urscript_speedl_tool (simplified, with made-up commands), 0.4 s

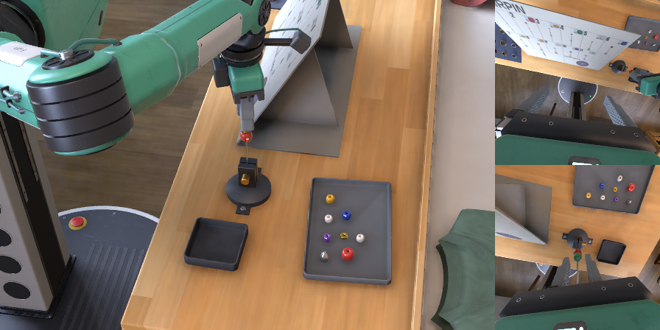R -33 875 1016, 1 100 0, 18 0 -98, 30. L -30 681 1262, 0 100 0, -16 0 -99, 110. Camera 1901, -2 70 72, 100 3 0

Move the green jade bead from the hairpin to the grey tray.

right: speedl(in_tool([0.001, 0.001, 0.028, 0.00, 0.00, 0.00]), a=5)
right: rq_move(186)
left: speedl(in_tool([0.001, 0.000, 0.000, 0.00, 0.00, 0.00]), a=5)
left: rq_move(0)
